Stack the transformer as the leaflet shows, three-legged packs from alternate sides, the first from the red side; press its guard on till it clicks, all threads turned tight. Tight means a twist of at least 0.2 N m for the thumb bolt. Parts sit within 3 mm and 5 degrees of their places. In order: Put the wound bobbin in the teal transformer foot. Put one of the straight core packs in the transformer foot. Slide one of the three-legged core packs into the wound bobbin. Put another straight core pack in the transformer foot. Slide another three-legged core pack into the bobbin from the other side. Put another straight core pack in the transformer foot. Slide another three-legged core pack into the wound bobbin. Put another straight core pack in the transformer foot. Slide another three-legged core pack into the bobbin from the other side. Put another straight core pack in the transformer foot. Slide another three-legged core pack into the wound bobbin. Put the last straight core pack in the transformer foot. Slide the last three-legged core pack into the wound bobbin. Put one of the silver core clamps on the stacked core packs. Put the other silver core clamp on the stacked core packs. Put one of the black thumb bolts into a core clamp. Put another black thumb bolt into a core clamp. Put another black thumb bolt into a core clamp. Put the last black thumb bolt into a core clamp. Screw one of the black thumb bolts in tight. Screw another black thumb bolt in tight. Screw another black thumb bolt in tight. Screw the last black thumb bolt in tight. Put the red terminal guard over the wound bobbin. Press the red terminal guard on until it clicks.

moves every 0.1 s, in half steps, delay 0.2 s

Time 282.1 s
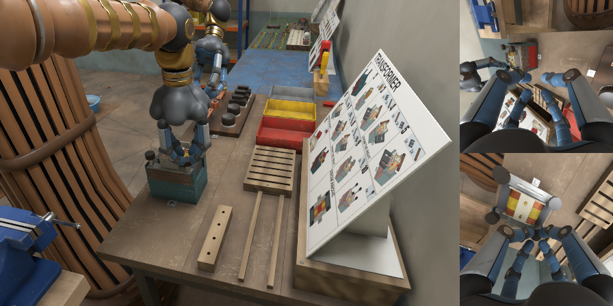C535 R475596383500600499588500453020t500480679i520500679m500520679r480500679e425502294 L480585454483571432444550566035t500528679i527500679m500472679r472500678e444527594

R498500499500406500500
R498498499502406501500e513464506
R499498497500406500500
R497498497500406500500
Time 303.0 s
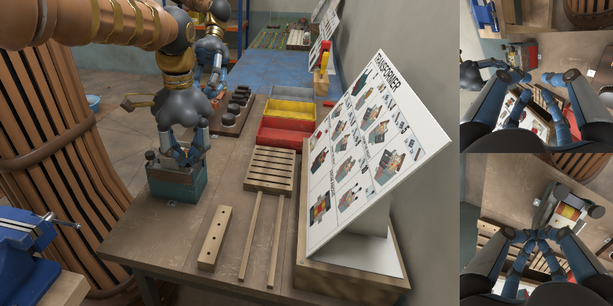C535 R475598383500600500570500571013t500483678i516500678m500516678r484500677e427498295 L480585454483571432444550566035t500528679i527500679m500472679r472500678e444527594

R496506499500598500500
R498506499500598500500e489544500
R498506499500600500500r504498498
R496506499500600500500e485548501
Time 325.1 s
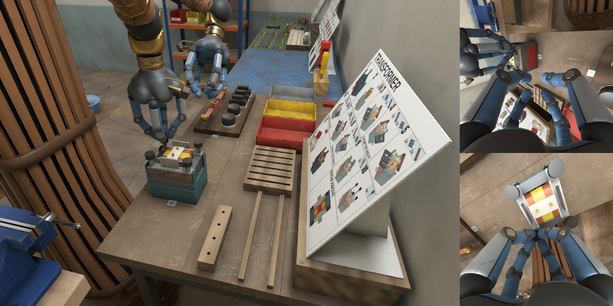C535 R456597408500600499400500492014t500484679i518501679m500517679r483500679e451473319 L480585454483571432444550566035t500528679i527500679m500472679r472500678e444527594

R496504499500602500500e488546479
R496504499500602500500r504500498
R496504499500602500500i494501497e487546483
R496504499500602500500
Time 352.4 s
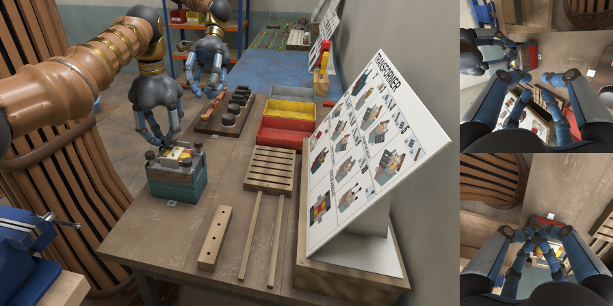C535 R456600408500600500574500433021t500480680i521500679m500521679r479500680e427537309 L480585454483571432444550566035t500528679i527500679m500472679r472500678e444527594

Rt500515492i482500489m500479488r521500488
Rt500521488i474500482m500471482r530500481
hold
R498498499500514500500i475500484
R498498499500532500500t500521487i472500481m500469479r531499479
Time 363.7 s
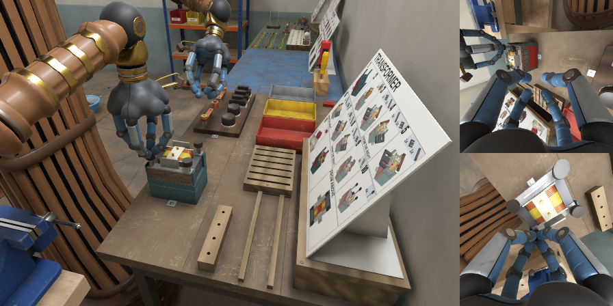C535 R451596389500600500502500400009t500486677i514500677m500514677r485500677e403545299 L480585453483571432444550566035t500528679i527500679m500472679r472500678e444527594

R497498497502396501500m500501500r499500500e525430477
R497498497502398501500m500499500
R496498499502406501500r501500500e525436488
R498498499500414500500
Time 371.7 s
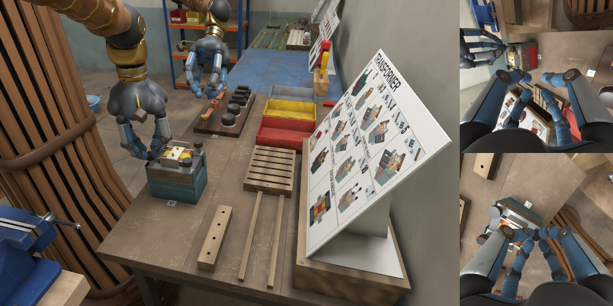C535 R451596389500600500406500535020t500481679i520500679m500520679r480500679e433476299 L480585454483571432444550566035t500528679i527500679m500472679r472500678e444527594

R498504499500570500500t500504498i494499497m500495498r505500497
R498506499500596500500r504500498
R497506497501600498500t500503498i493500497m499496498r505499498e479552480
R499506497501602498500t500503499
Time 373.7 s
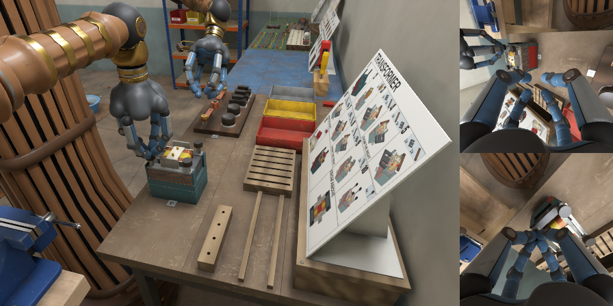C535 R451597389500600500590500457006t500488676i514499677m501513677r486501677e409532294 L480585454483571432444550566035t500528679i527500679m500472679r472500678e444527594

R496508501500606500500t500513492i477501485m499478485e465576528
R496508501500608500500t500513491i476501484m499477484r524499484e465578534
R496508501500596500500e467570535
R497508501500556500500
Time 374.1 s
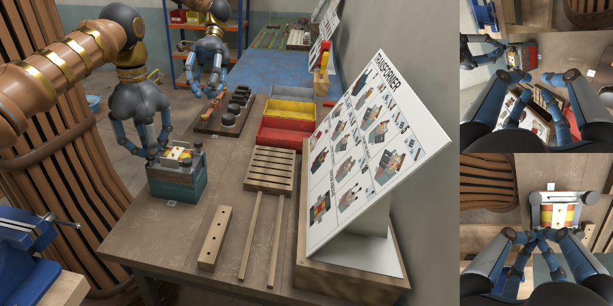C535 R451597389500600500542500409006t500488676i514499677m501513677r486501677e403543298 L480585454483571432444550566035t500528679i527500679m500472679r472500678e444527594

Rt500514491i475501483m499476484r525499483
Rt500515490i474501482m499475483r526499482
hold
R497506501502506501500t500514491i475501483m499476484r525499483e497500497
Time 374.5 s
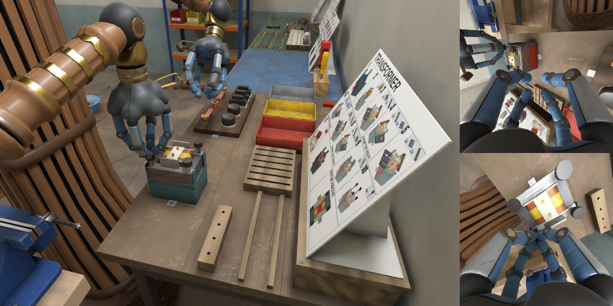C535 R451597389500600499498499400006t500488676i514499677m501513677r486501677e399553303 L480585454483571432444550566035t500528679i527500679m500472679r472500678e444527594

R497500501503520499500t500508495i483501490m499485490r517499490e503490492
R497496501501514498500t500498500i497501498m499498498r503499498e512474485
R497496501500466500500t500493502i505501501m499506501r495499501
R497496501500418500500t500492503i507501501m499507502r494499501e529434470
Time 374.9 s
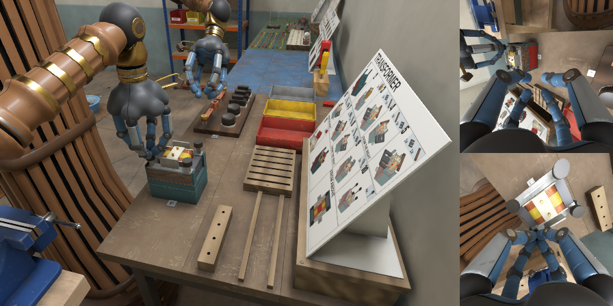C535 R451597389500600500491500400006t500488676i514499677m501513677r486501677e401550301 L480585453483571432444550566035t500528679i527500679m500472679r472500678e444527594

R496498501500400500500i507500502m500507503r493499502
R496498499502398501500i503500501m500503501r497500501e529426472
R499498497502398501500
R499498497502398501500
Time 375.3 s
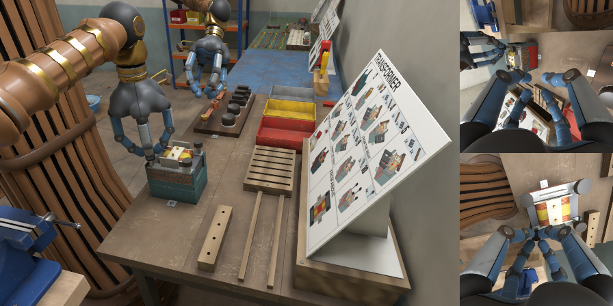C535 R451596389500600499540499408019t500481679i519500678m500519679r481500678e406539296 L480585454483571432444550566035t500528679i527500679m500472679r472500678e444527594

R496498499502396501500e526432486
R498498499500398500500
R498498499500404500500e517462495
R498500499500412500500
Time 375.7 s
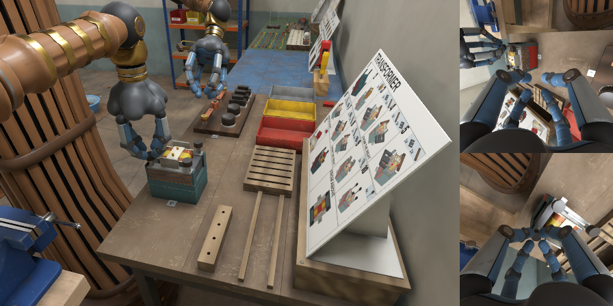C535 R451596389501600500597499474021t500480679i520500679m500520679r480500679e414520292 L480585454483571432444550566035t500528679i527500679m500472679r472500678e444527594

R497500497500414500500
R497498497500410500500
R498498499501406503500
R497498501499402502500e527440501
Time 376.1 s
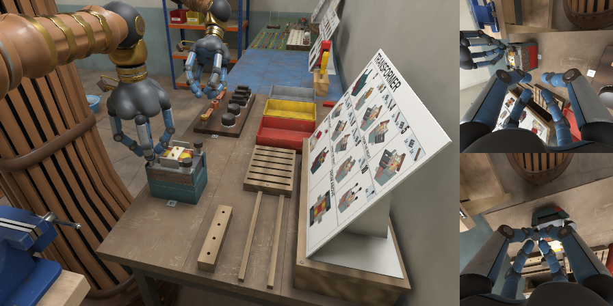C535 R451596389501600499594500535021t500480679i520500679m500520679r480500679e417514291 L480585454483571432444550566035t500528679i527500679m500472679r472500678e444527594

R498500499500402500500
R498500499500402500500
R496498499500402500500e521442505
R496498499502402501500
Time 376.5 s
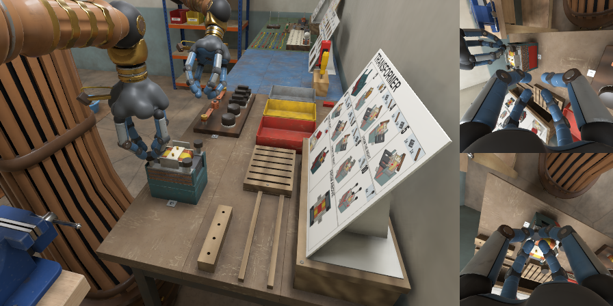C535 R451596389500600499537500593021t500480679i520500679m500520679r480500679e423499293 L480585454483571432444550566035t500528679i527500679m500472679r472500678e444527594

R498498499502402501500
R498500499500402500500e521446512
R498498499500402500500
R496498499500402500500
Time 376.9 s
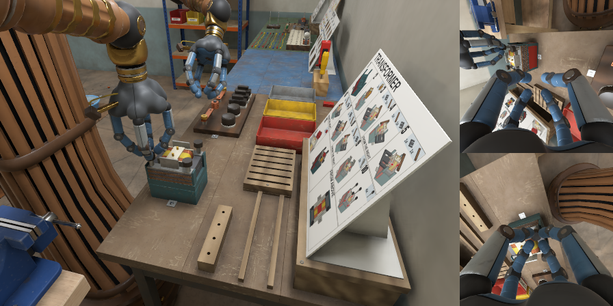C535 R451596389500600500462500593021t500480679i520500679m500520679r480500679e428487295 L480585454483571432444550566035t500528679i527500679m500472679r472500678e444527594

R496498499500402500500
R496500499500406500500t500503500i497500500m500498500r503500500e519456519
R498504499500430500500t500505500i495500500m500496500r505500500
R498510499500462500500m500496500r505500500
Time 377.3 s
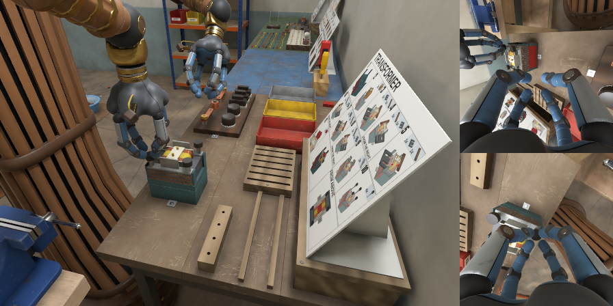C535 R451596389500600500409500541021t500480679i520500679m500520679r480500679e433476299 L480585454483571432444550566035t500528679i527500679m500472679r472500678e444527594

R499506497502520501500t500503498i496500498m500496498r504500498
R496504499502574501500t500504497i493499496m500493496r506500496e483538481
R496506499501598498500
R496504499500602500500m500495497r505499497
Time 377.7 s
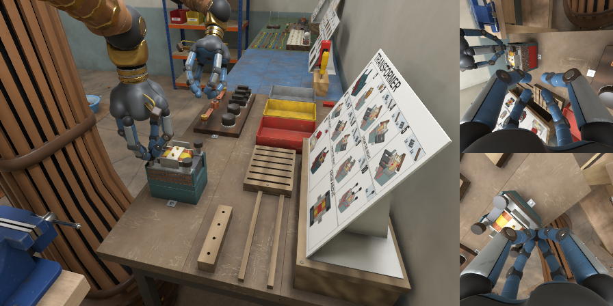C535 R451597389500600500406500534014t500484679i517500679m500517679r483501679e432478299 L480585454483571432444550566035t500528679i527500679m500472679r472500678e444527594

R496504499500602500500
R496506499500600500500m501497498e481552487
R496504499500600500500
R496504499500602500500
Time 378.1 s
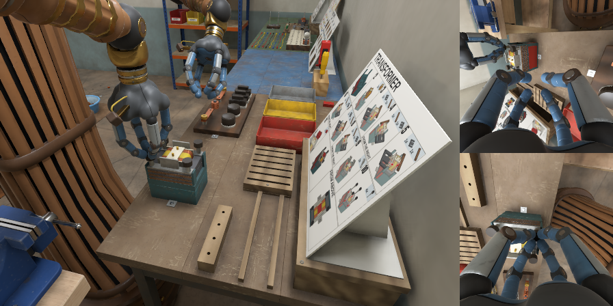C535 R451597389500600500455500589012t500484678i516500678m500515677r485501677e427490294 L480585454483571432444550566035t500528679i527500679m500472679r472500678e444527594

R496506499500602500500r504498498
R496506499500602500500
R496506499500600500500e476560496
R496506499500600500500i494501496
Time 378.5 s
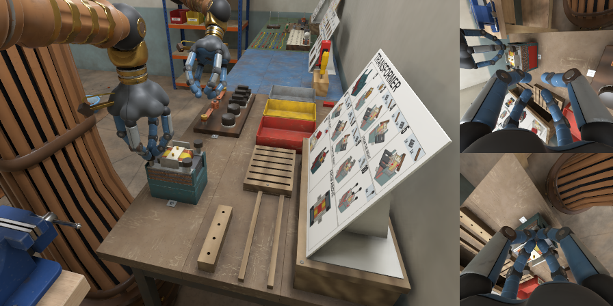C535 R451597389500600500520500598011t500484678i516500678m500515676r485501677e423499292 L480585454483571432444550566035t500528679i527500679m500472679r472500678e444527594

R497506501500602500500
R496506501500602500500m500499500e474564502
R496506499500600500500
R496506499500602500500i496500499m500497499r505499498
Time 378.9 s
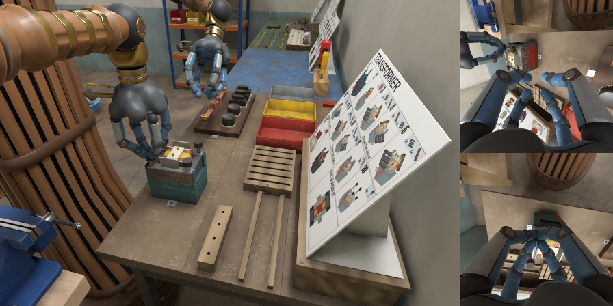C535 R451597389500600500587500549010t500485678i515500677m500515676r485501677e416515291 L480585454483571432444550566035t500528679i527500679m500472679r472500678e444527594

R496506499500606500500t500504498i495500498m500495498r506499497e471568511
R497506501500606500500i493500497m500494497r507499496
R497506501500606500500t500505497i492500496m500493496r508499495
R496506499500606500500i491500495r509499495
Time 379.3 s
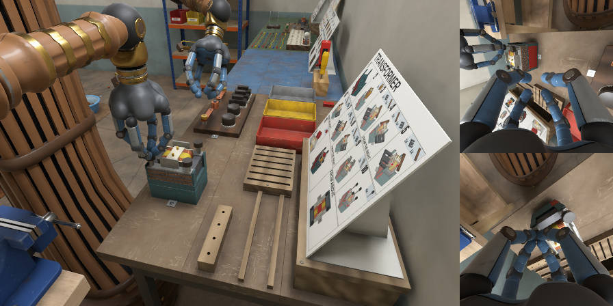C535 R451597389500600500599500484009t500486677i514500677m500514677r485501677e411526292 L480585454483571432444550566035t500528679i527500679m500472679r472500678e444527594

R496506499500606500500t500505498i491501495m499491495r510499495e467572527
R496506501498606499500t500505498i489501494m499490495r511499494
R496506501498608499500t500505497i488501493m499489494r512499493e466576537
R496506499501594498500t500506496i487500492m499488492r513499492
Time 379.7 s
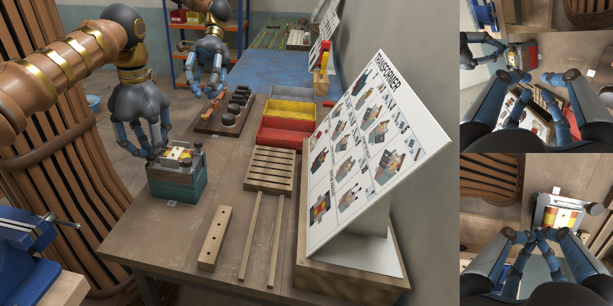C535 R451597389500600500549500413007t500488676i514499677m501514677r485501677e403545299 L480585454483571432444550566035t500528679i527500679m500472679r472500678e444527594

R496506499500552500500i486500492m499486492r514499492
Rt500507496i485501491m499486491r516499491
Rt500508495i484501490m499485490r517499490
Rt500509495i483501489m499483490r518499489
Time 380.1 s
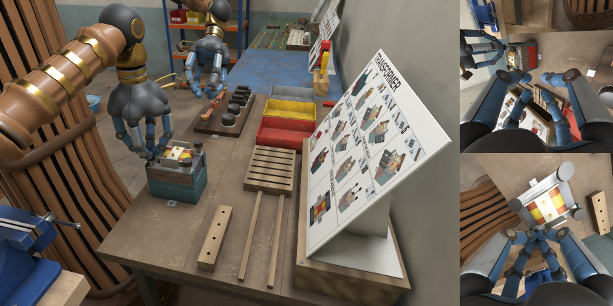C535 R451597389500600500499500400007t500488676i514499677m501514677r486501677e398554303 L480585454483571432444550566035t500528679i527500679m500472679r472500678e444527594

R496504501500508500500t500508495i484501490m499484490r517499490e504494495
R496498501500522500500t500503498i491501494m499491495r510499494e510484491
R497494501500510500500t500496502i501501500m499501500r500499500e518472485
R497494501500460500500t500492503i505501502m499505502r495499502e525448471
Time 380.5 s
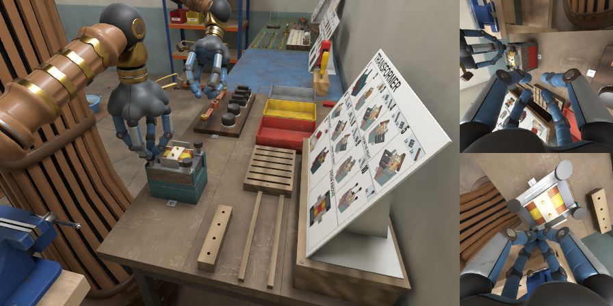C535 R451597389500600500494500400006t500488676i514499677m501514677r486501677e399553302 L480585454483571432444550566035t500528679i527500679m500472679r472500678e444527594

R496494499500416500500t500492503i506500502m499506502r494499502
R496496499500400500500m500505502e530428468
R498498499502396501500m500502501r498500501
R499500497502396501500
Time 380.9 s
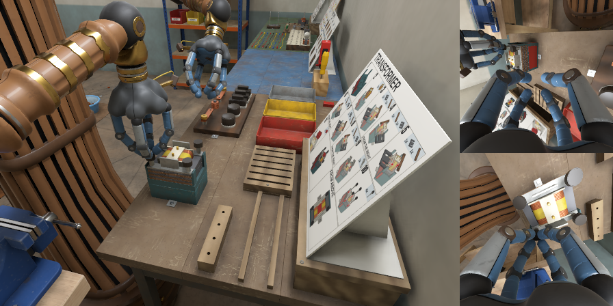C535 R451596389500600499523499403017t500482678i518500678m500518678r482500678e404543298 L480585454483571432444550566035t500528679i527500679m500472679r472500678e444527594

R499500497502398501500e526432479
R496498499502398501500
R496498499500398500500
R498498499500406500500e517462495
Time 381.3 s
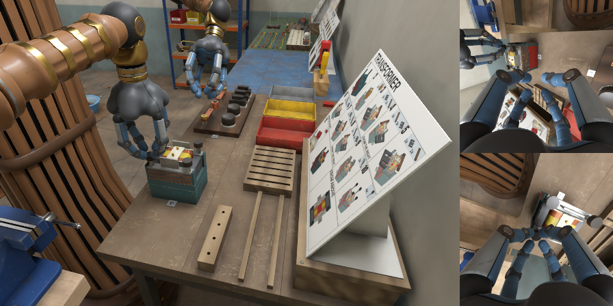C535 R451596389500600500586500449020t500480679i520500679m500520679r480500679e411528293 L480585454483571432444550566035t500528679i527500679m500472679r472500678e444527594

R498498499502414501500
R499500497502414501500
R498500499500408500500
R496498499500404500500e527438501
